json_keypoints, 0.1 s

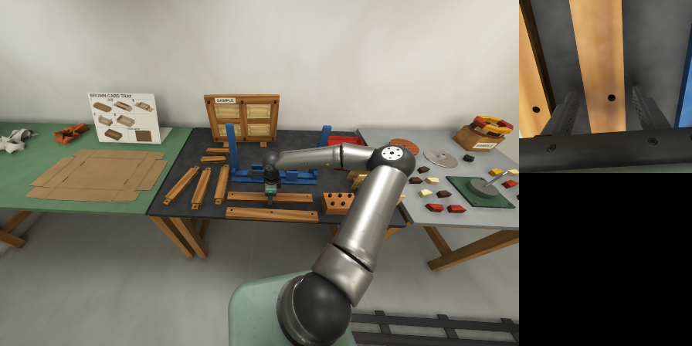R 482 13 28, 0 0 -100, 98 -19 0, 63. Base. Head -9 47. Camera 11 138 705, 67 -11 -73, -16 -99 0
{"arm": {"points": [481.3, 13.2, 147.8, 441.0, 20.5, 27.6, 522.3, 4.9, 28.0]}, "base": [0.0, 0.0, 0.000], "head": [-0.159, 0.819]}

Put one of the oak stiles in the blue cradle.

{"arm": {"points": [482.5, 13.0, 147.8, 460.8, 16.7, 27.9, 502.8, 8.6, 27.7]}, "base": [0.0, -0.1, 0.000]}
